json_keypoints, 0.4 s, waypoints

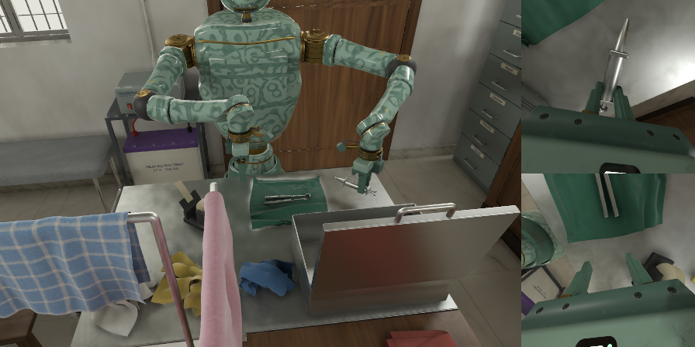R 469 -28 111, 1 0 -100, 100 0 1, 60. L 497 352 51, 1 0 -100, -77 64 0, 22. Base. Camera 1381 25 769, -81 0 -59, 3 100 -3
{"right": {"points": [468.5, -28.6, 231.4, 429.1, -28.6, 111.1, 509.3, -28.3, 111.6]}, "left": {"points": [496.2, 351.6, 171.0, 480.7, 365.4, 51.0, 513.0, 338.6, 51.1]}, "base": [0.0, 0.0, 0.000]}

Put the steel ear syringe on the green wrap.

{"right": {"points": [468.8, -29.1, 231.2, 429.3, -29.0, 111.0, 509.6, -28.8, 111.4]}, "left": {"points": [504.0, 229.1, 172.6, 488.5, 233.7, 52.6, 519.9, 225.7, 52.6]}}
